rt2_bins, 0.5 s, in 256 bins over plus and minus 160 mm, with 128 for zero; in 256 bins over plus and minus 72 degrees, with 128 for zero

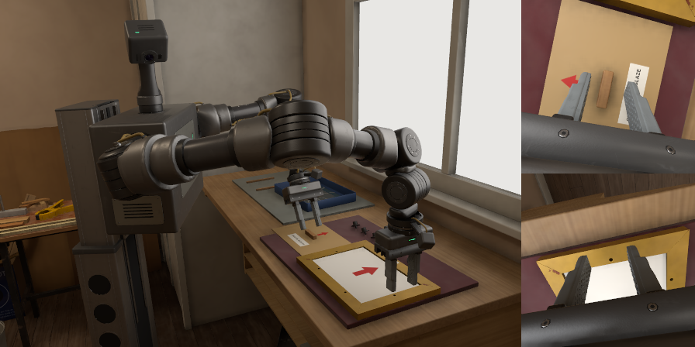R 629 -284 74, 0 0 -100, -91 -42 0, 45. L 461 75 57, 21 -43 -88, -90 -43 0, 41. Base. Camera 394 -1080 556, -6 96 -28, 100 5 -5

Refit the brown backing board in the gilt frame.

0 128 128 128 128 128 128 207 128 128 109 128 128 128 186 128 128 128
